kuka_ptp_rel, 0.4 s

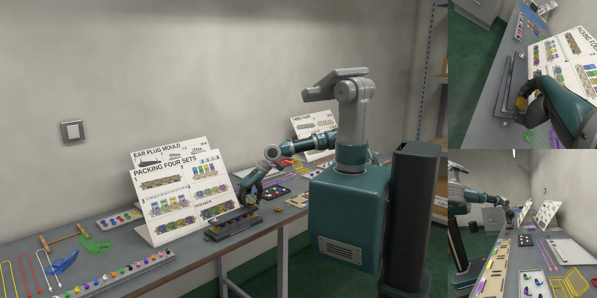R joints 112 70 -120 108 112 -45 -31, 500 -223 82, 0 0 -100, 54 84 0, 37, tips 15 20 124, 24 72 125, 6 73 125, -10 40 66, -21 39 59. Torso joints 603. Base. Camera -186 806 668, 60 -75 -27, -79 -61 -5

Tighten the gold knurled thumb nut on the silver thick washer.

PTP_REL {A1 -7.94, A2 -10.26, A3 7.68, A4 -16.81, A5 18.03, A6 -25.08, A7 -46.24}
